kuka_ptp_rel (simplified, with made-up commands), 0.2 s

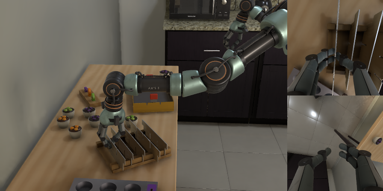R joints 21 24 107 34 -110 -50, 535 -309 159, 26 14 -96, 45 86 24, 19, tips 0 -19 146, 12 18 147, -12 17 147. L joints 32 52 44 46 -82 31, 486 688 67, 14 1 -99, -41 -91 -7, 0, tips 0 7 144, 12 -6 146, -12 -6 146. Torso joints 793. Base. Camera -289 1441 756, 57 -70 -43, -78 -63 -2

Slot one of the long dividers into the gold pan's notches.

R: PTP_REL {A1 0.03, A2 -0.08, A3 -0.03, A4 -0.09, A5 -0.03, A6 -0.04}
R: GRIP(19.6)
L: PTP_REL {A1 -0.49, A2 2.90, A3 5.63, A4 2.15, A5 -4.85, A6 2.82}
L: SET_thumb({thumb_x 0.0, thumb_y -0.3, thumb_z 1.0})
